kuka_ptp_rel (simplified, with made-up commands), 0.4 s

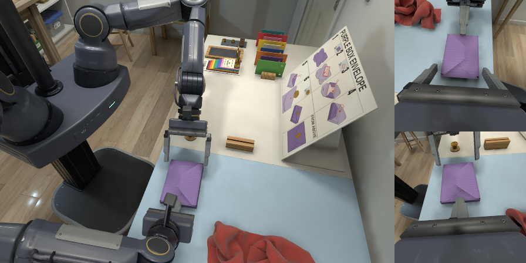R joints 39 79 56 62 -29 76 78, 549 -153 24, -22 75 -62, 96 28 0, 0. L joints 32 73 53 103 98 -24 -13, 508 -18 39, 24 -66 -71, -95 -29 -5, 110. Torso joints 523. Base. Camera 715 -389 650, -28 60 -75, 90 43 1

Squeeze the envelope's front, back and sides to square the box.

L: PTP_REL {A1 5.54, A2 1.52, A3 3.52, A4 0.60, A5 6.07, A6 -2.51, A7 -8.38}
